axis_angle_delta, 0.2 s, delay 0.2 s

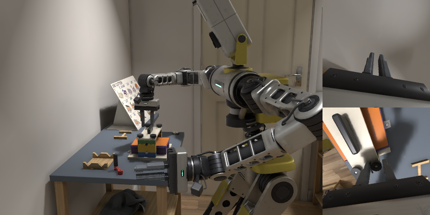R 362 -317 111, 0 0 -100, 93 -37 0, 33. L 429 369 169, 100 0 0, 0 0 100, 13. Base. Camera 457 1155 511, -11 -97 -21, -99 11 -2

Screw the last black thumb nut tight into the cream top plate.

right position: 0.0 0.0 0.0; rotation: 0.00 0.00 1.00 23.0
left position: 0.0 0.0 0.0
base: 0.0 0.0 0.0
